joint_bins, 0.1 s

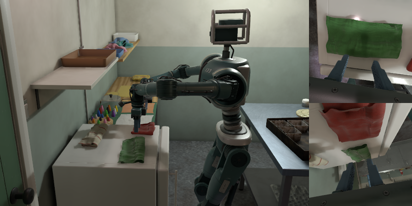R joints 64 55 -76 87 -55 61 -76, 487 -175 128, 0 77 -64, -100 0 0, 28. L joints 99 31 -109 96 94 -74 60, 482 124 144, 4 0 -100, -6 -100 0, 52. Torso joints 469. Base. Camera 291 1581 773, 6 -95 -32, -100 -7 0

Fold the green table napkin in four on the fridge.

128 128 128 128 128 128 128 65 126 123 129 124 127 129 130 120 128 128 128 128
